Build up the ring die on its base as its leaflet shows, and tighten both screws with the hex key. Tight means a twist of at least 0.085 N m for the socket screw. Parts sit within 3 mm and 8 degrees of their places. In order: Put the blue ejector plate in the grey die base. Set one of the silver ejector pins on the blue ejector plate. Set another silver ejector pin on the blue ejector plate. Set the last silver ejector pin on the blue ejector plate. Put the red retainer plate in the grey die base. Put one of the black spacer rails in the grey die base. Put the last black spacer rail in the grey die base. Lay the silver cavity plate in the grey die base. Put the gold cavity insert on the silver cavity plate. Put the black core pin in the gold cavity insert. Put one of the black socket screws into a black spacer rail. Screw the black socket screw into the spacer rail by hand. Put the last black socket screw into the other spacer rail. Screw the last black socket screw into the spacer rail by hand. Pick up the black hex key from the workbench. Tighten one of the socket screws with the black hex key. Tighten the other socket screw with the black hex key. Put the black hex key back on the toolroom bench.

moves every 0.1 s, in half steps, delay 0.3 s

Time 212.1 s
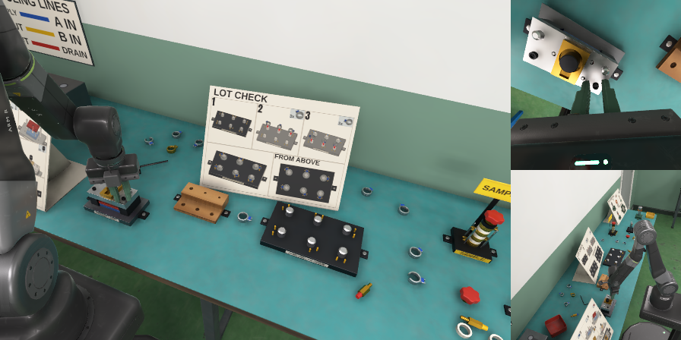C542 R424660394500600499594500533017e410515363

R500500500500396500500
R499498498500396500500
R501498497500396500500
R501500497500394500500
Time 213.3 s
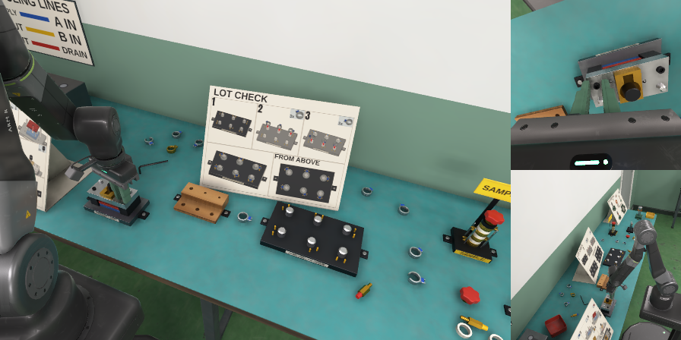C542 R424660394500600500411500546017e410515362

hold
hold
hold
hold
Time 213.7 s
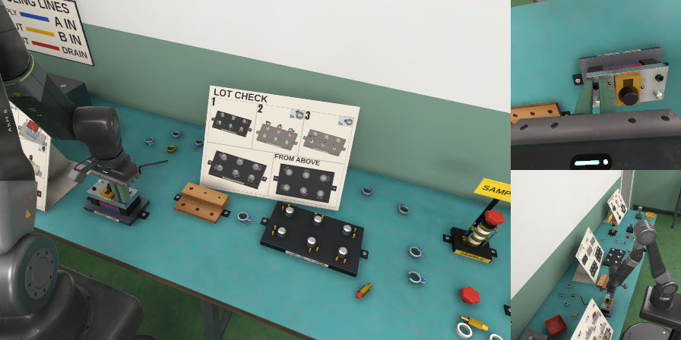C542 R424660394500600500408500539009e410515362

R502498499500546500500
R502498499500590500500
R502498499500604500500
R502498499500604500500
R502498499499606498500
R504498498499606498500
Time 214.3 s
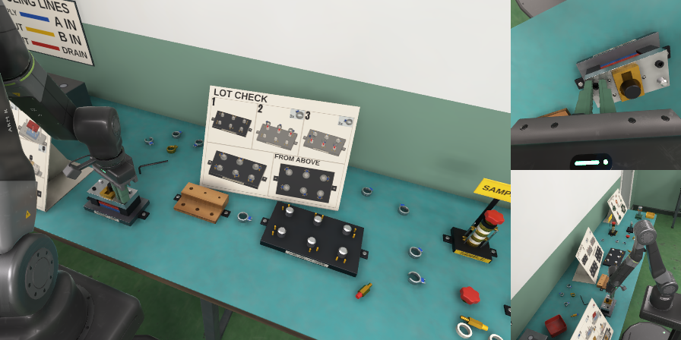C542 R424660394500600500426500567009e410515363

R504500498500606500500
R503500496500606500500
R503500496499606498500
R503500496499606498500
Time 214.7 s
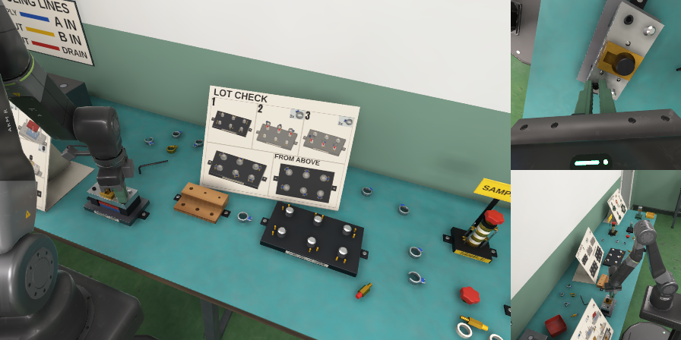C542 R424660394500600500495500600009e410515363

R503500496500606500500
R503500496500606500500
R503500496498604501500
R501500497498604501500
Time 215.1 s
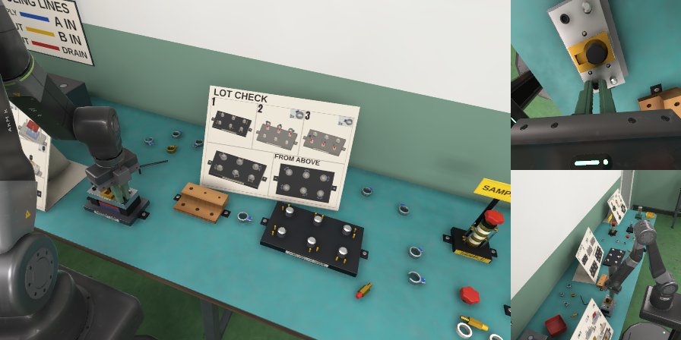C542 R424660394500600500568500573009e410515363

R501500497499606498500
R501500497499606498500
R501500497500604500500
R501500497500604500500
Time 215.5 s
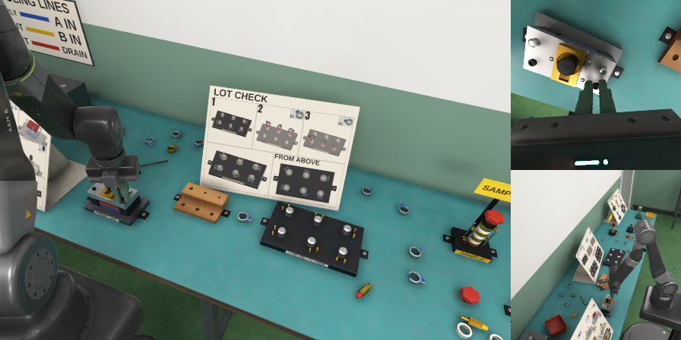C542 R424660394499600500600501503009e410515363

R501500497500606500500
R501500497500606500500
R501500497500604500500
R501500497500604500500
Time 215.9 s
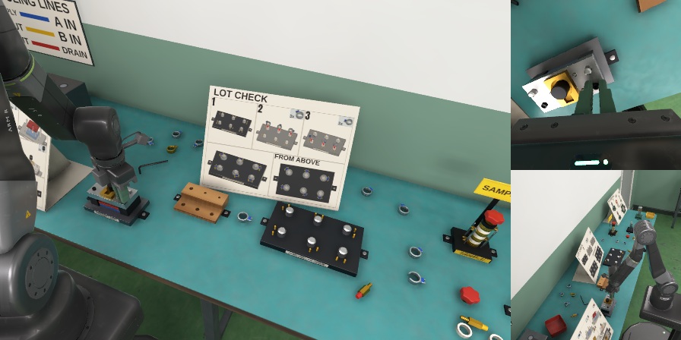C542 R424660394500600500578500438009e410515363

R501500497500606500500
R501500497500606500500
R501500497500604500500
R501500497500604500500
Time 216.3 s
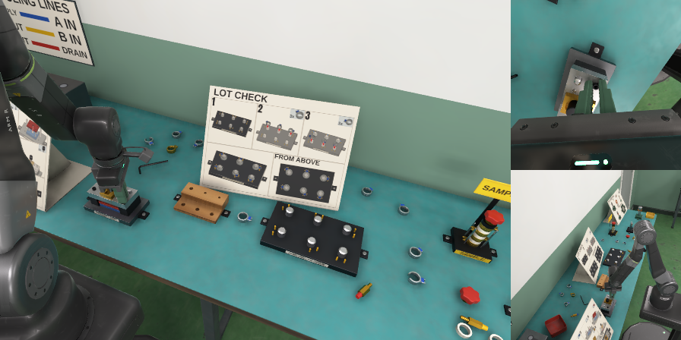C542 R424660394500600500500500400009e410515363

R501500497500604500500
R501500497500598500510
R501500497500564500508
R502500499500522500500
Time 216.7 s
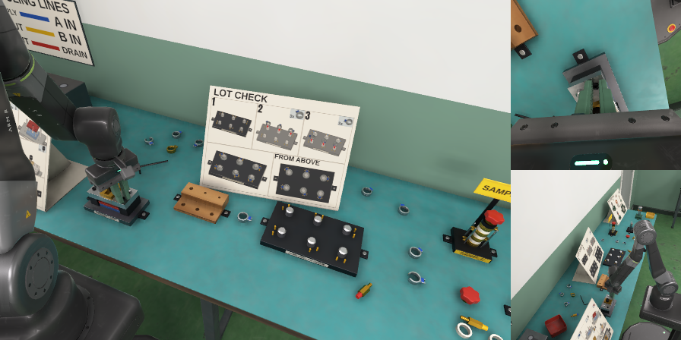C542 R424660394500600500429500430009e410515363

R502500499500466500500
R501500497500418500500
R501498497500398500500
R500498500500396500500
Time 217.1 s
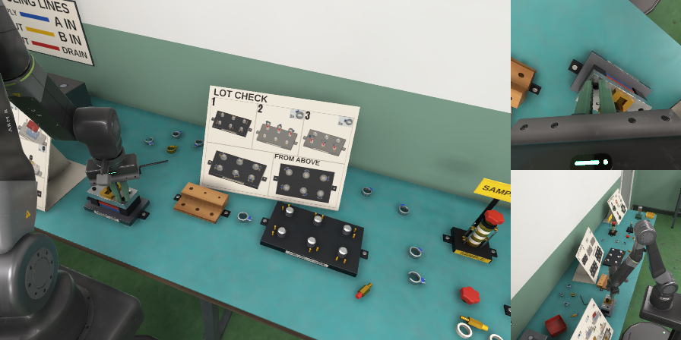C542 R424660394500600500404500471009e410515363

R500498500500396500500
R500500500500396500500
R501500497501398502500
R501498497501398502500
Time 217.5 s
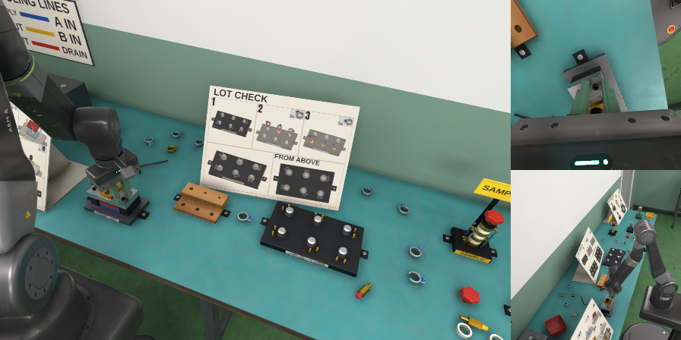C542 R424660394500600500445500417017e410515363

R502498499500396500500
R500500500500396500500
R500500500500398500500
R499498498500398500500
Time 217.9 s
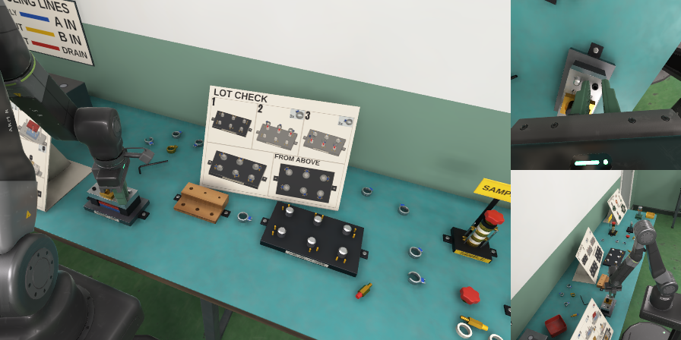C542 R424660394499600500519500402017e410515363

R499498498500396500500
R502498499500396500500
R502500499500396500500
R501500497500398500500
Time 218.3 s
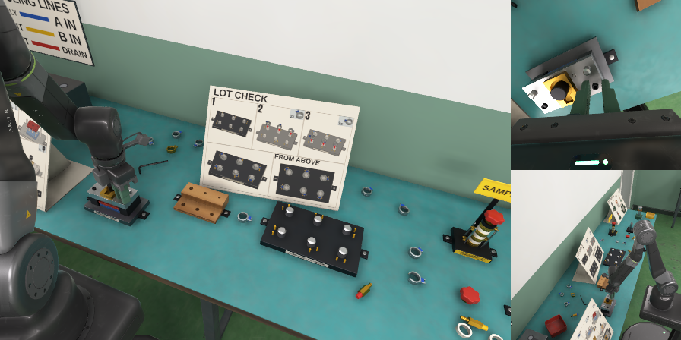C542 R424660394500600499583500444017e410515363

R499500498500398500500
R500498500501396502500
R500498500501396502500
R501498497500398500500
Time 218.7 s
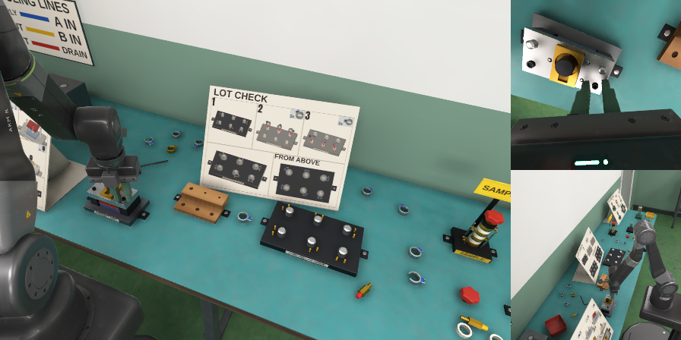C542 R424660394500600499598500519017e410515363

R501500497502398499500
R499500498502396499500
R500498500500396500500
R502498499500398500500
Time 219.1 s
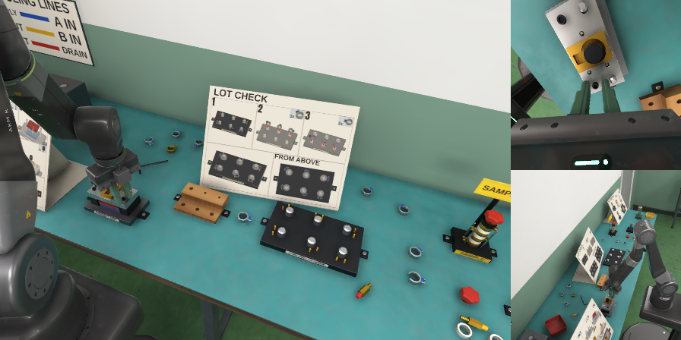C542 R424660394500600499556501583017e410515363

R502500499501398502500
R499500498500396500500
R499498498500396500500
R499498498500404500483
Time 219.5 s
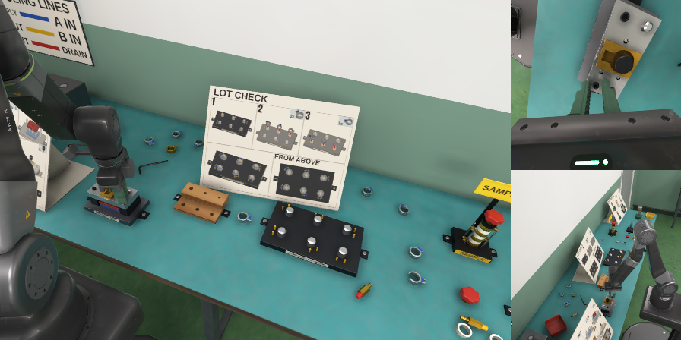C542 R424660394500600500481500598017e410515362

R502498499501436502500
R502500499501472502500
hold
R501500497
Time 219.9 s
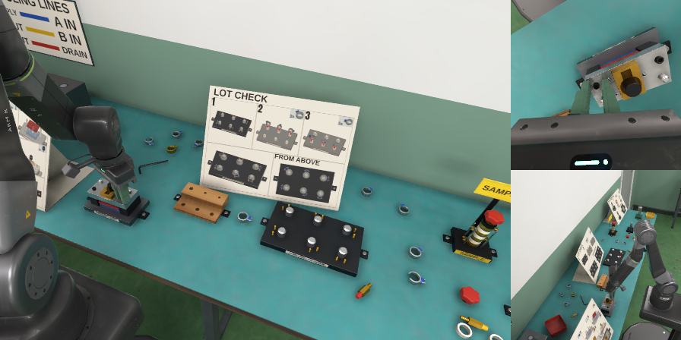C542 R424660394500600500419500558017e410515362

hold
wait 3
R501500497499546498500
R501500497499592498500
R501500497500608500500
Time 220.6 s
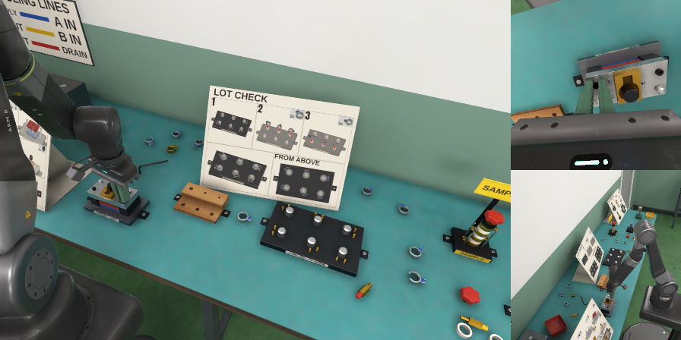C542 R424660394499600500412499547008e410515362

R501500497500608500500
R501500497500608500500
R501500497500610500500
R501500497498610501500
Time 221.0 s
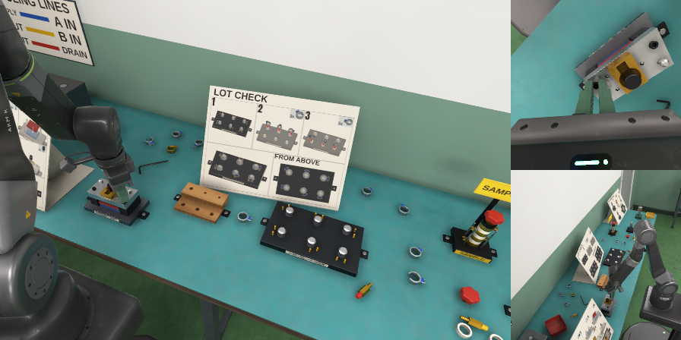C542 R424660394500600500450500586008e410515362

R501500497498608501500
R501500497499608498500
R501500497499610498500
R501500497500610500500
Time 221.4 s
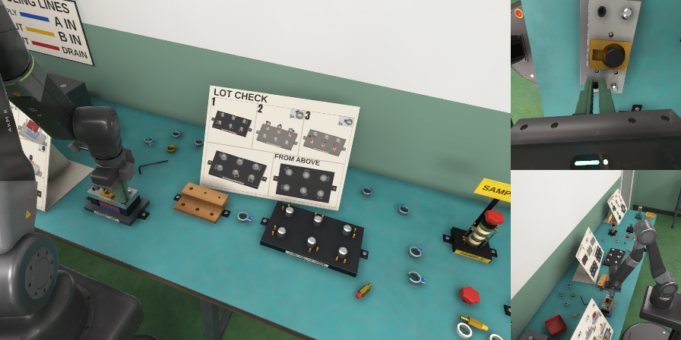C542 R424660394500600500529500596008e410515362

R501500497500610500500
R501500497498610501500
R501500497498610501500
R502500499500608500500
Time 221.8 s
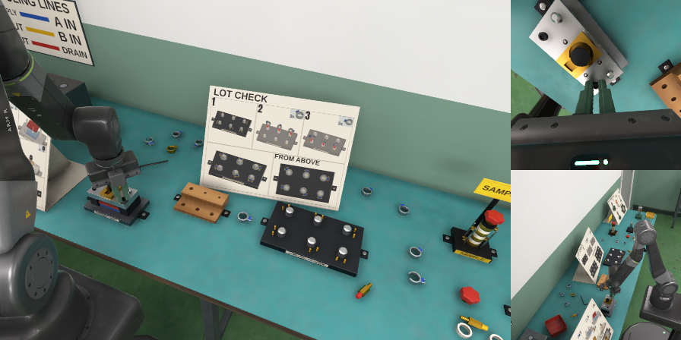C542 R424660394500600500585500552008e410515362

R502500499500608500500
R502500499500610500500
R502500499500610500500
R502500499499610498500
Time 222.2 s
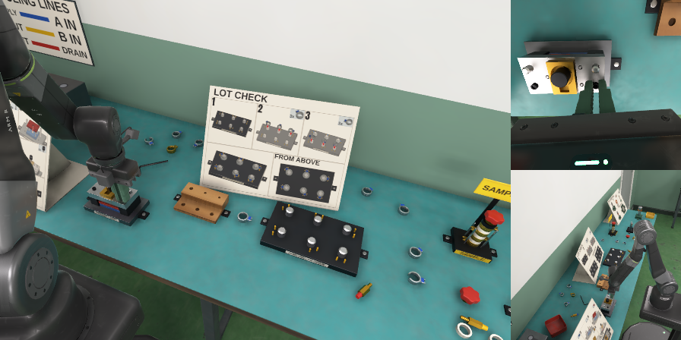C542 R424660394500600499593500463008e410515363

R502500499499608498500
R501500497500608500500
R501500497500610500500
R501500497500610500500
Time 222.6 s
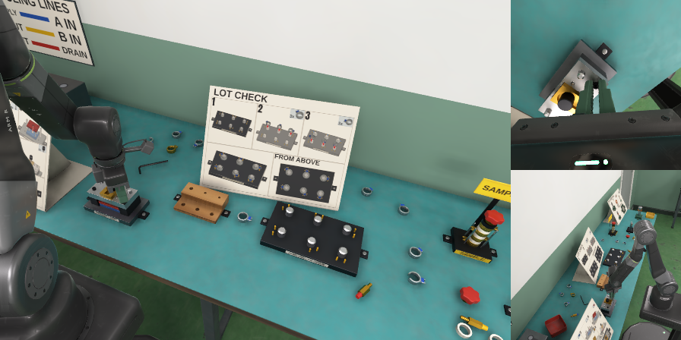C542 R424660394500600499535500406008e410515363

R503500496500602500510
R503500496500566500509
R503500496499528498500
R501500497499508498500
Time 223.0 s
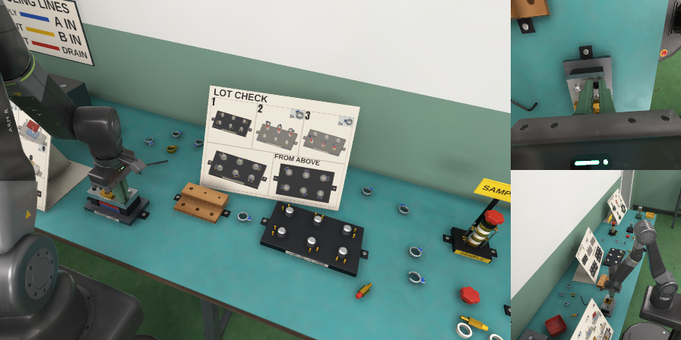C542 R424660394499600500454499411008e410515363

R502500499500502500500
hold
hold
hold
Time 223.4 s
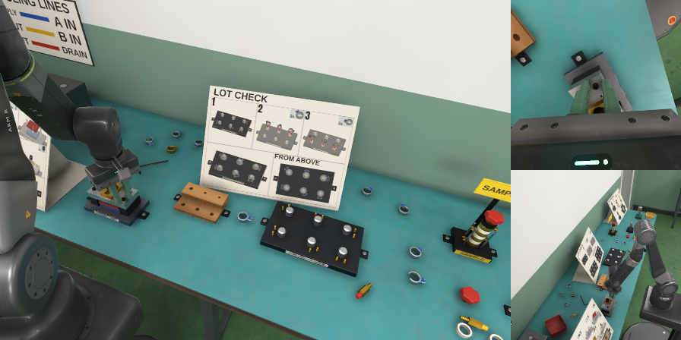C542 R424660394500600500429500430017e410515363

hold
R499476498500498500500
R500456500500494500500
R502456504500482500500
R502468508500466500500
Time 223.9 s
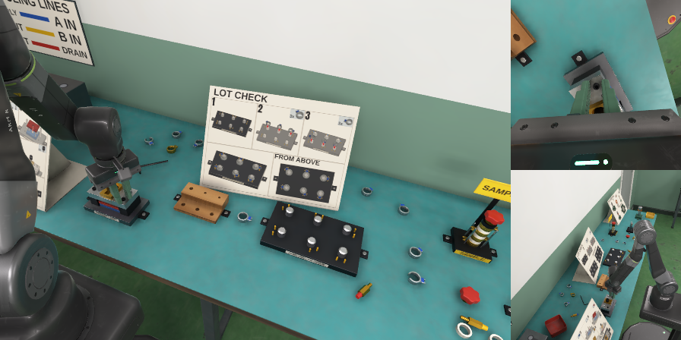C542 R424660394500600500429500430017e410515363

R503478514500450500500
R502482517500440500505
R503486519500434500500
R503490519500432500500
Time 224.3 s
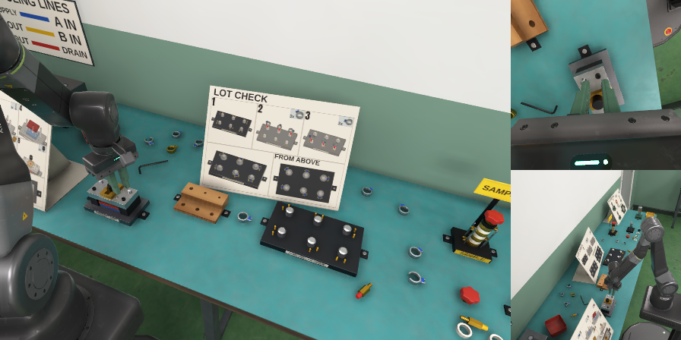C542 R424651395500600500444500417017e411511354

R503494519500432500500
R503494519500432500500
R502494521500432500500
R503496519500432500500
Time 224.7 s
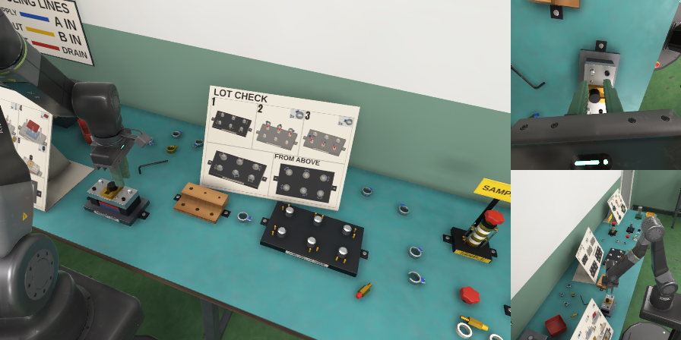C542 R425648400500600500491500400022e411511353

R503498519500432500500
R503498519500432500500
R503498519500432500500
R503500519500432500500
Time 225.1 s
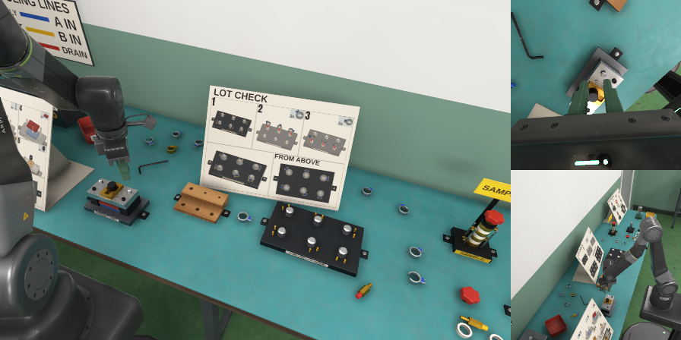C542 R425648404500600499541499409022e411512355

R503500519500432500500
R501500520500432500500
R501500520501432502500
R504500521503430501500
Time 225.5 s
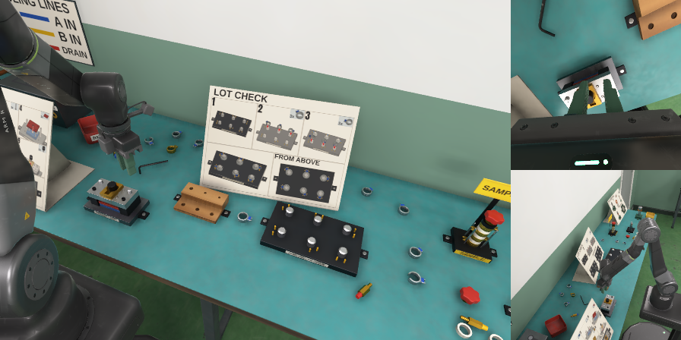C542 R426648409500600499581499441022e411513358

R503500519502430499500
R503498519500432500500
R503498519500432500500
R503500519500432500500
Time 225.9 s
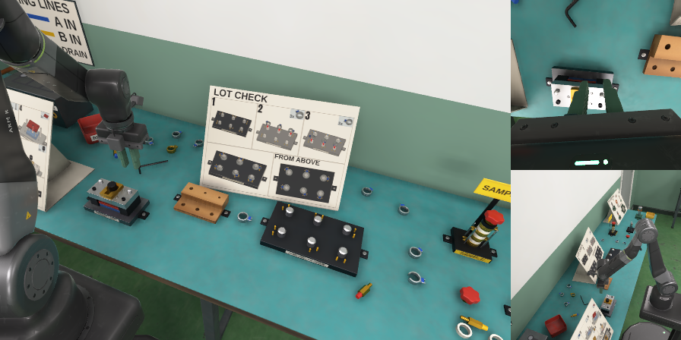C542 R426648414500600500600500490022e412514361

R501500520500432500500
R503500519499432498500
R503500519499432498500
R501502520498432496500
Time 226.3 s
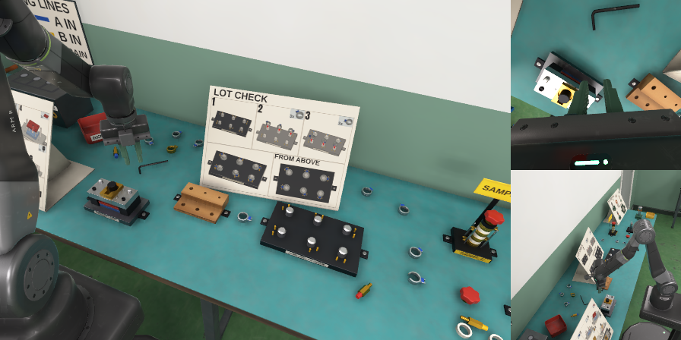C542 R427648418500600500591500541022e412516363

R502502521497432495500
R502504521496432493500
R502504521495432491500
R500506522496432488500
